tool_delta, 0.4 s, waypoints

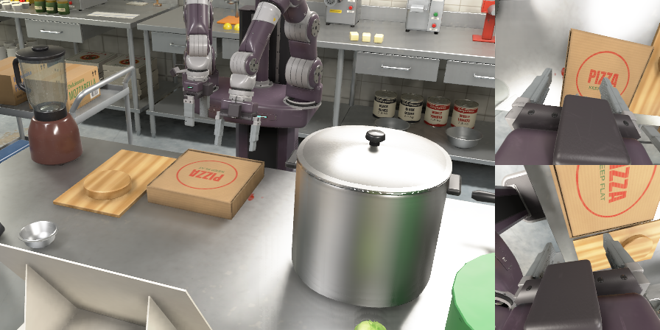R -152 640 1607, -4 100 -7, -36 -8 -93, 94. L -29 642 1412, -11 95 -29, -94 0 35, 94. Base. Camera 1681, 0 45 89, 100 -1 0

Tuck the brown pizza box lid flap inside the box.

done
